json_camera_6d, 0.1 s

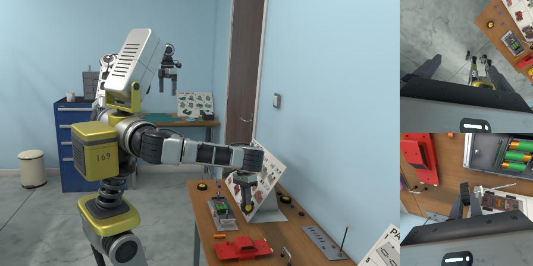R 200 292 1221, 10 99 7, -48 -2 88, 17. L -169 -216 1487, -4 96 27, 62 24 -75, 110. Base. Camera 721, 4 -96 -27
{"right": {"position": [0.200, 0.292, 1.221], "rotation": [-0.873, 0.125, -0.472, -0.478, -0.016, 0.878], "gripper": 0.017}, "left": {"position": [-0.169, -0.216, 1.487], "rotation": [0.786, -0.139, 0.602, 0.617, 0.236, -0.751], "gripper": 0.110}, "base": [0.000, 0.000, 0.000]}

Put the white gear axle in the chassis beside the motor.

{"right": {"position": [0.196, 0.267, 1.230], "rotation": [-0.796, 0.151, -0.586, -0.595, -0.024, 0.803], "gripper": 0.000}, "left": {"position": [-0.169, -0.216, 1.487], "rotation": [0.786, -0.139, 0.602, 0.616, 0.236, -0.751], "gripper": 0.110}, "base": [0.000, 0.000, 0.000]}
